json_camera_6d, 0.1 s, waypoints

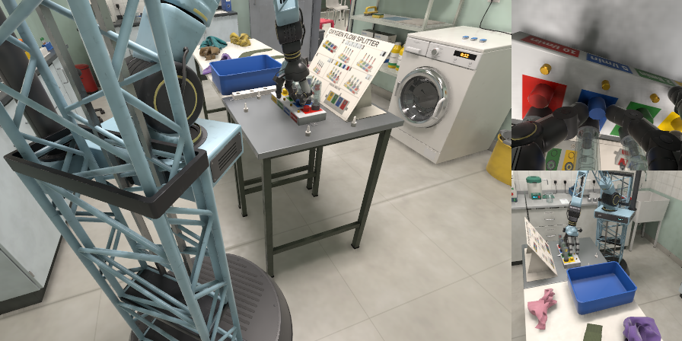R 177 -296 1102, 24 65 72, -57 -51 65, 19, tips 0 -22 175, 30 95 175, 0 21 177, -30 107 171. Base. Camera 1290, -5 -80 -60
{"arm": {"position": [0.177, -0.296, 1.102], "rotation": [-0.789, 0.562, -0.250, -0.568, -0.508, 0.648], "gripper": 0.019, "thumb": [0.000, -0.022, 0.175], "index": [0.030, 0.095, 0.175], "middle": [0.000, 0.021, 0.177], "ring": [-0.030, 0.107, 0.171]}, "base": [0.000, 0.000, 0.000]}

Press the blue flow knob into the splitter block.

{"arm": {"position": [0.178, -0.295, 1.103], "rotation": [-0.796, 0.553, -0.248, -0.558, -0.511, 0.654], "gripper": 0.021, "thumb": [0.000, -0.023, 0.175], "index": [0.030, 0.096, 0.175], "middle": [0.000, 0.022, 0.177], "ring": [-0.030, 0.108, 0.170]}, "base": [0.000, 0.000, 0.001]}
